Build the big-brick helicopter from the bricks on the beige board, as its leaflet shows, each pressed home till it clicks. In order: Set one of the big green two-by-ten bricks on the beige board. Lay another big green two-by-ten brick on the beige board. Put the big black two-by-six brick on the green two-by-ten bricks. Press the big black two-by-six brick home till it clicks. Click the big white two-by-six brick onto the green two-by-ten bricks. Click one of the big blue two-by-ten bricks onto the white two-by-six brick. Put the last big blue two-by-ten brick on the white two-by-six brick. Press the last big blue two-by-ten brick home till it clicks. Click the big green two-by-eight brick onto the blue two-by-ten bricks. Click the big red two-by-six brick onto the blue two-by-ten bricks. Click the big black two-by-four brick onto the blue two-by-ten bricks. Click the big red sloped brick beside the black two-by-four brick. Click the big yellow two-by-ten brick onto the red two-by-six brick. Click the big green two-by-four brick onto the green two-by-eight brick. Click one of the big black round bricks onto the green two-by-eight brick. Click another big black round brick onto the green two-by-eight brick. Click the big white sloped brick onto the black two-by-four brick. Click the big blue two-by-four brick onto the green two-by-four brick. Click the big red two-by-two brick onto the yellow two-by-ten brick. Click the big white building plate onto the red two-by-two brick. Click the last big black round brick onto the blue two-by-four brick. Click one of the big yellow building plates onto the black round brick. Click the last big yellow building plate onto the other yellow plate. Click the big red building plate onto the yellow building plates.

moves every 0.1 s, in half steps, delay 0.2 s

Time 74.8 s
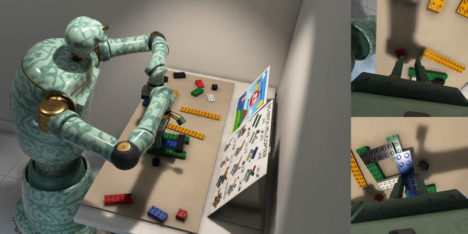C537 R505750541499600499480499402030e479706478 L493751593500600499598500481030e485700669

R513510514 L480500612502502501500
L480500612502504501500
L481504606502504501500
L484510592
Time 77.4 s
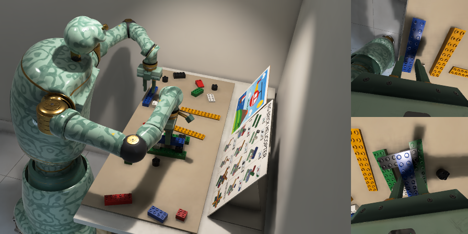C537 R510756548501600500483500401030e480710483 L485755637500600500597500477030e453705702

R498512499 L501504498
R498504499500500500500 L501510498
R498502499 L502516501
L502518501
L500518500
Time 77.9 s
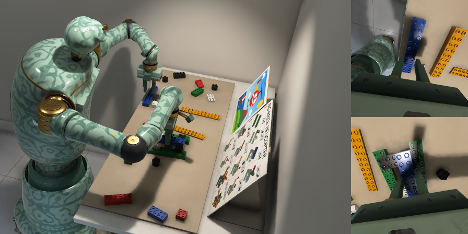C537 R510756548501600500483500401030e481710482 L485757637500600500597500477030e454706702

L498518499
L500514500
L500506500
L498502499
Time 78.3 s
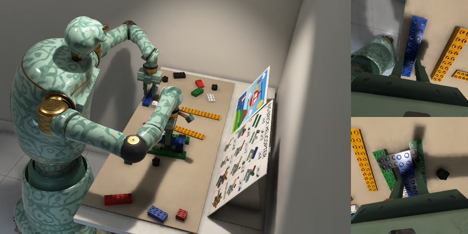C537 R510756548501600500483500401030e480710482 L485761637500600500597500477030e453708702

hold
hold
R500502500500500500510 L500500500500500500471
hold
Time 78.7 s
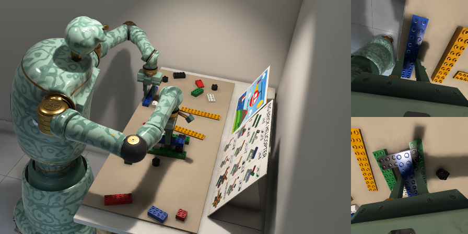C537 R510756548501600500483500401030e480710482 L485762637500600500597500477030e453708702

hold
hold
R497498501
hold
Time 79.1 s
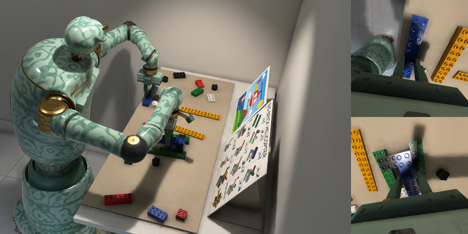C537 R510756548501600500483500401040e480710483 L485762637500600500597500477025e453708702

hold
R498488499 L498478499
R498476499 L499454497500498500500
R497464496 L504432484500490500500
R492460489500498500503 L512426466500478500500
R479470468500496500500 L522442435500460500500
